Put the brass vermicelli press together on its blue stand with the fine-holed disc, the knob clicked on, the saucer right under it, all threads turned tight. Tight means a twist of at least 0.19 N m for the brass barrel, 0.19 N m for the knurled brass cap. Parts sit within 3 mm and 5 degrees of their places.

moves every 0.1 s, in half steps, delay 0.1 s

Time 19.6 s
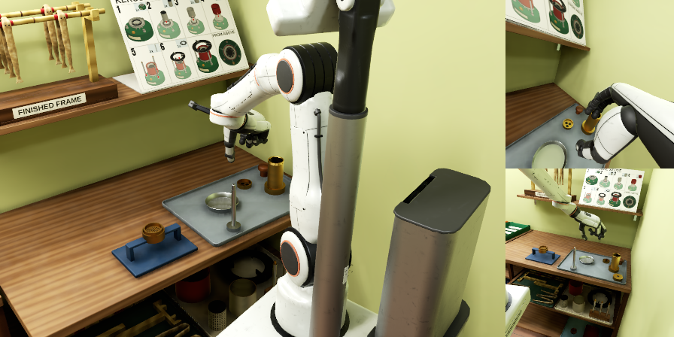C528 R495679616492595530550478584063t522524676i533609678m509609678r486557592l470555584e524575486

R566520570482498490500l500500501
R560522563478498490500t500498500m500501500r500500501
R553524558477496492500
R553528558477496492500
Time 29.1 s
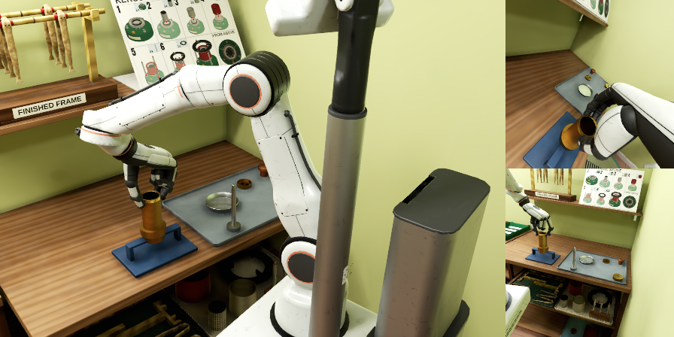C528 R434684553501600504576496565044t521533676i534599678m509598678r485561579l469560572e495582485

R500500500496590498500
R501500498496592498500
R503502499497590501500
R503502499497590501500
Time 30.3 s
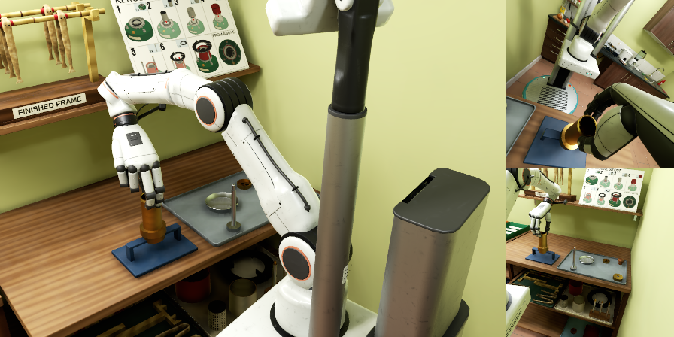C528 R433684554504600497532496405045t521532677i533600678m509598678r486561579l469560572e487601514

R503502499499512502500t500499500i500502500m500502500
Rt501498500i500502500m500502500
Rt501496500i500505500m500506500r500499501l500499501
Rt501496500i500504500r500496504l501497504
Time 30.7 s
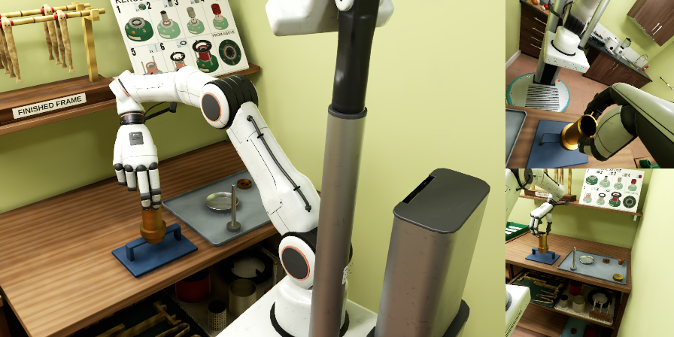C528 R433685554503600496523496403050t521530677i534602678m509601678r486561579l469560572e488600514

Ri500502500r500497509l502495506
R503498497t500499500r500500507l501499505
Rr500500504l500499503
R503498499r500500503l500500502
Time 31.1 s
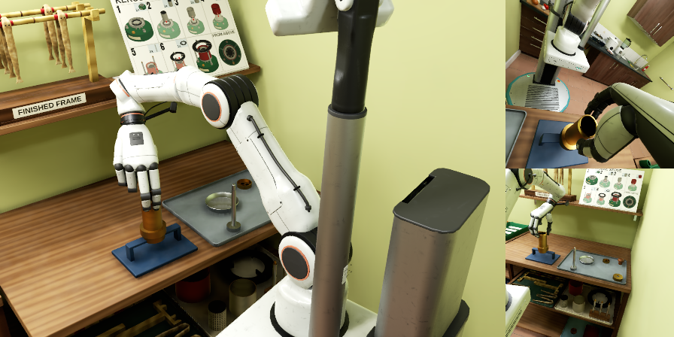C528 R433685553503600496524496403058t521527677i534606678m509606678r486558588l469556579e488600514

Rr500500503l501500502
Rr500500503l501500502
Rr500500503l501500502
R503500499500492500500l500500503
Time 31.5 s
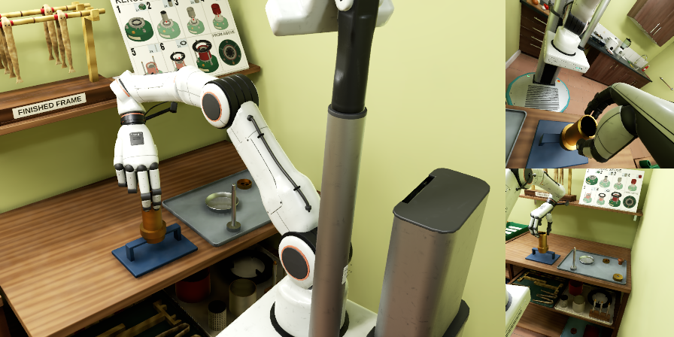C528 R433685553503600496524496403058t521527677i534606678m509606678r486558591l470556581e488600514

R503500499499474502500r500499502
R501504498501452503500l501500502
R499508497502430501500
R497510497502416501500
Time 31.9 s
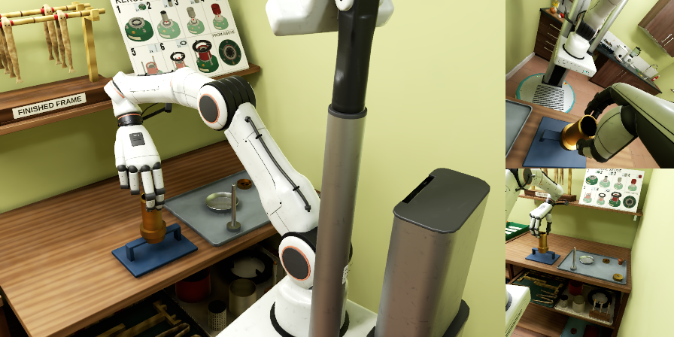C528 R434685554502600497548497412058t521527677i534606678m509606678r486557593l470556584e484601512

R499510497502414501500
R502506496500412500500
R501500498501412498500
R501498498503410499500
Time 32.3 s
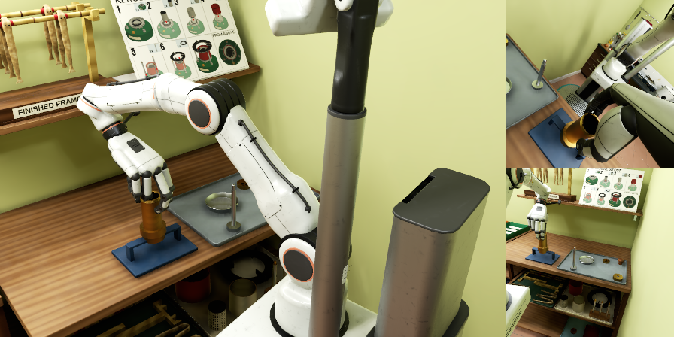C528 R433687553501600498592498460058t521527677i534606678m509606678r486557593l470556584e481598503

R501498498503412499500
R502496496503412499500
R502496496503412499500
R503496497502412501500
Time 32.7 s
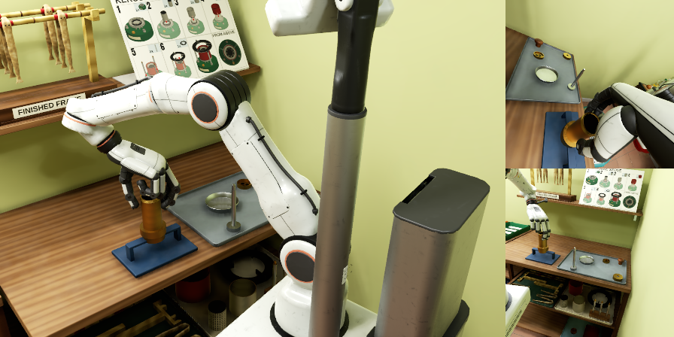C528 R433688553502600499597498526058t521527677i534606678m509606678r486557593l470556584e487588491

R503496499502412501500
R503496499502412501500
R503496499502412501500
R503496499502410501500
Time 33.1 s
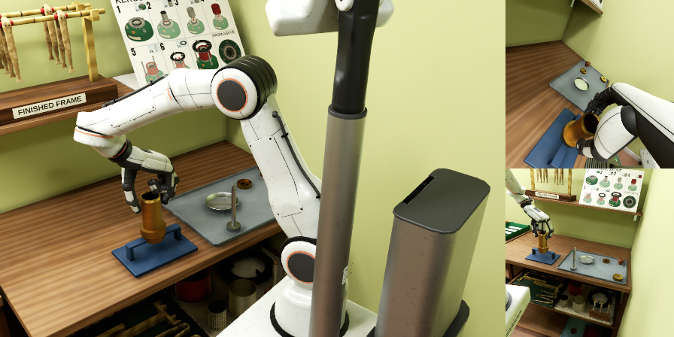C528 R434688553502600500561499579058t521527677i534606678m509606678r486557593l470556584e502579482

R503496497501412503500
R503496497501414503500
R504496500501412503500
R504496500501420503500t500505500i500496500m500495500
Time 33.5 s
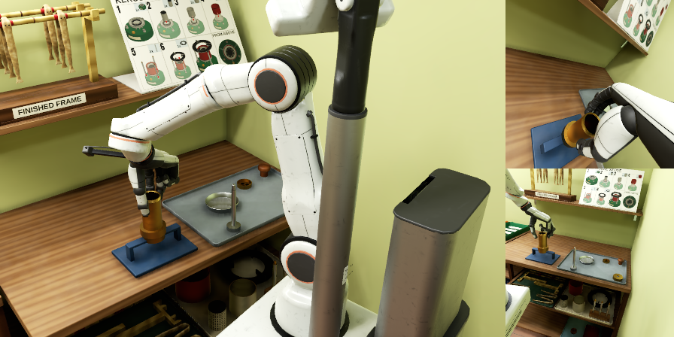C528 R434688553502600500498500600058t521527677i534606678m509606678r486557593l470556584e519574475

R503496499500438504500
R503496499500462504500t500505500i500496500m500495500
R502496501501482503500t500504500i500496500m500501500
R501496498501496503500t500504500i500501500m500501500
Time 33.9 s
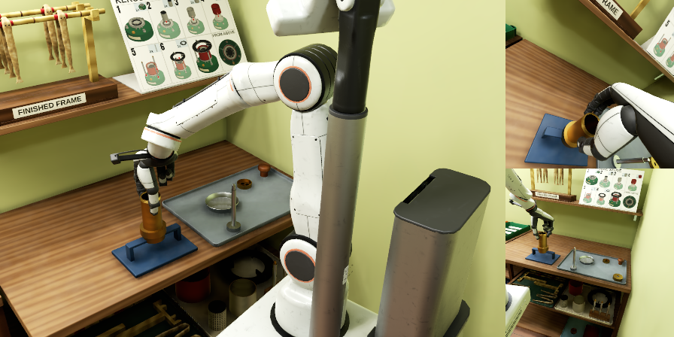C528 R434688553501600500459500591049t521532677i534602678m509602678r486557593l470556584e525573472

Rt500499500i500501500
R501498498499508502500t501506499i500497500m500494499r500500499l500500499
R500500500500526500500t501514497i499492499m500491498r500500496l500500496
R500500500500548500500t502521495i499489498m500488497
